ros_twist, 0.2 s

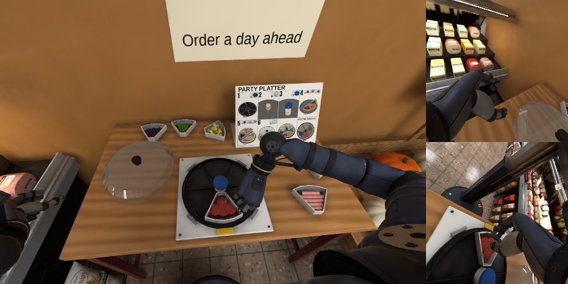R 345 -198 975, 24 23 -94, -86 50 -10, 12, tips 15 34 124, 24 60 125, 7 60 126, -10 40 64, -21 39 58. L 498 372 1046, 70 -33 -64, -42 -91 0, 52, tips 15 -13 124, 24 -80 125, 6 -80 125, -10 -40 66, -22 -39 60. Base. Head -17 47. Camera 126 -23 1546, 65 -20 -73, -29 -96 0

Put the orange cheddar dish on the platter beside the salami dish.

right_twist: {linear: {x: 0.072, y: -0.261, z: 0.006}, angular: {x: -0.10, y: 0.07, z: -0.87}}
right_gripper: {position: 0.013}
right_thumb: {thumb_x: 0.000, thumb_y: 0.000, thumb_z: 0.000}
right_index: {index_x: 0.000, index_y: 0.000, index_z: 0.000}
right_middle: {middle_x: 0.000, middle_y: 0.000, middle_z: 0.000}
right_ring: {ring_x: 0.000, ring_y: 0.000, ring_z: 0.000}
right_little: {little_x: 0.000, little_y: 0.000, little_z: 0.000}
left_twist: {linear: {x: 0.000, y: 0.000, z: 0.000}, angular: {x: 0.00, y: 0.00, z: 0.00}}
left_gripper: {position: 0.052}
left_thumb: {thumb_x: 0.000, thumb_y: 0.000, thumb_z: 0.000}
left_index: {index_x: 0.000, index_y: 0.000, index_z: 0.000}
left_middle: {middle_x: 0.000, middle_y: 0.000, middle_z: 0.000}
left_ring: {ring_x: 0.000, ring_y: 0.000, ring_z: 0.000}
left_little: {little_x: 0.000, little_y: 0.000, little_z: 0.000}
cmd_vel: {linear: {x: 0.000, y: 0.000}, angular: {z: 0.00}}
head: {pan: 0.00, tilt: 0.00}
